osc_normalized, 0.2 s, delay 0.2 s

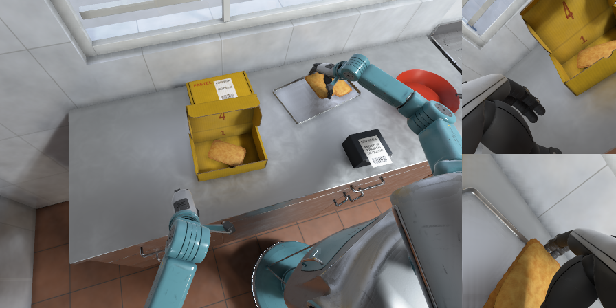R 604 -456 958, -2 -11 -99, 98 -20 0, 96, tips 16 -22 117, 21 116 119, 4 116 120. L 433 272 1087, 0 0 -100, -98 21 0, 50, tips 15 -15 125, 21 -79 125, 5 -79 126. Base. Camera 238 288 1777, 35 -27 -89, -59 -81 1

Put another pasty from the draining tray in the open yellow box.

[-0.097, 0.183, 0.098, -0.001, -0.002, 0.056, -1.00, 0.000, 0.000, 0.000, 0.002, -0.005, 0.006, 0.000, 0.000, 0.000, 0.000, 0.000, 0.000, 0.000, 0.000, 0.000, -0.04, 0.000, 0.000, 0.000, 0.000, 0.000, 0.000, 0.000, 0.000, 0.000, 0.000, 0.000, 0.000]
